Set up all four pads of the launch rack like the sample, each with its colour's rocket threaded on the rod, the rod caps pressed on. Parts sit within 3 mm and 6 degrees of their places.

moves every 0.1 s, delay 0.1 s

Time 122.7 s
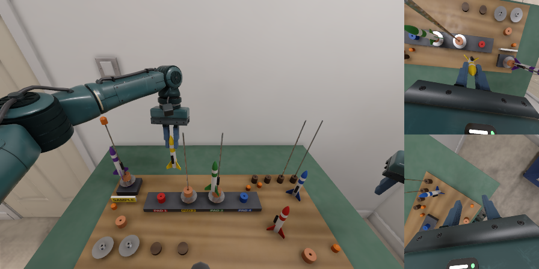C535 R614594310518597519571501430047e631550230 L471587354502597476400501496016e425538308 E500535

L500465496500464500500e485481494
L500466496500465500500
L500466496499465500500
L500467496499464500500
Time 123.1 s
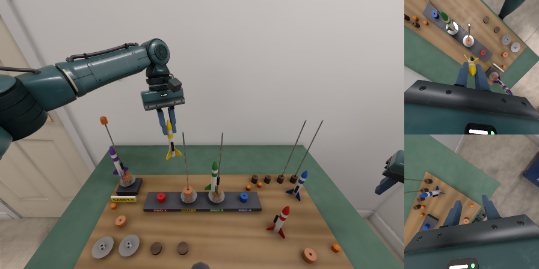C535 R614593310518597519571501430047e631550230 L471571352514597480416501446016e418531305 E500535

L499469497500464500500
L499471497500464500500
L499473498500464500500e487483490
L499474498499465500500e488482489
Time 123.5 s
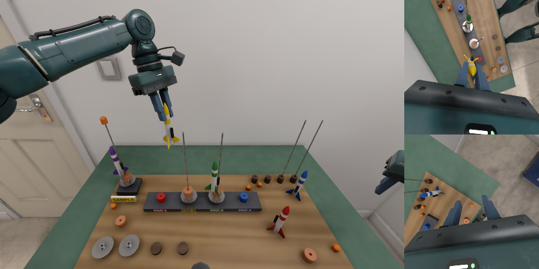C535 R614593310518596519571501430047e631550230 L471558351523597491456502410016e412524301 E500535

L498475498499467500500e490484490
L498478498500471500500e492486491
L498483499500479500500
L499488500500488500500
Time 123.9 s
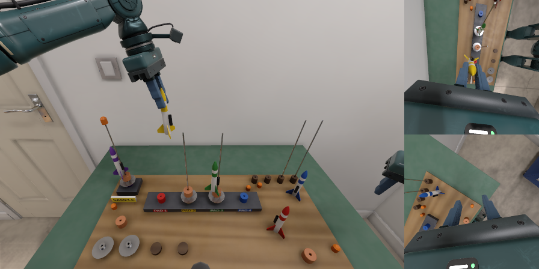C535 R614594310518596519571501430047e631550230 L470549350525597500497501400016e408518297 E500535

L499494500500495500500
L500498500
hold
hold
L503501496
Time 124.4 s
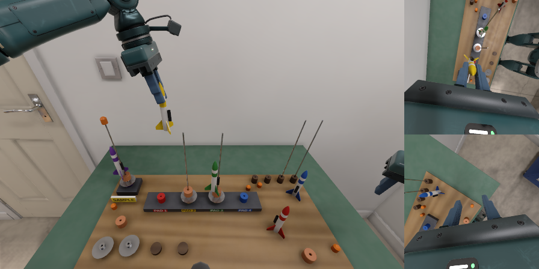C535 R614594310518596519571501430047e631550230 L470547350525597501501501400016e408517296 E500535

L508501492
L514501485
L518502480
L517502482
